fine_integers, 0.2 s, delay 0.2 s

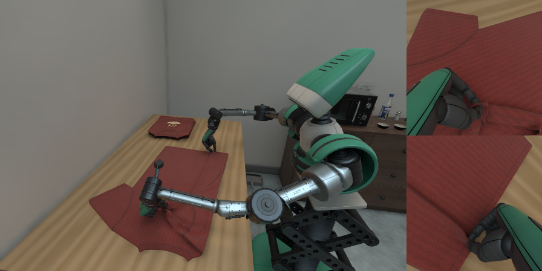R 508 -263 826, -50 3 -87, 86 -6 -50, 0, tips 14 42 124, 16 55 125, 6 45 63, -10 43 56, -22 42 51. L 662 234 834, -44 -48 -76, -90 22 39, 0, tips 14 -39 124, 16 -53 125, 6 -45 63, -10 -43 56, -22 -42 51. Base. Camera 457 855 1434, 9 -90 -42, -99 -12 4
50845,-26251,82632,-19907,-18510,5049,0,1378,4195,12378,1650,5453,12535,644,4487,6253,-998,4275,5566,-2172,4166,5087,66206,23431,83352,16153,-18165,863,0,1382,-3865,12381,1646,-5343,12470,643,-4538,6297,-1050,-4300,5587,-2185,-4216,5097,0,0,0

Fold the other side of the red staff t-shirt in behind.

51552,-26349,82461,-19827,-18463,5055,0,1631,5188,11996,1823,4348,12127,641,4492,6250,-1025,4252,5573,-2134,4165,5093,66292,23387,83064,16155,-18172,867,0,1625,-4872,12060,1788,-4464,12146,639,-4546,6298,-1071,-4335,5563,-2106,-4133,5160,22,-3,0
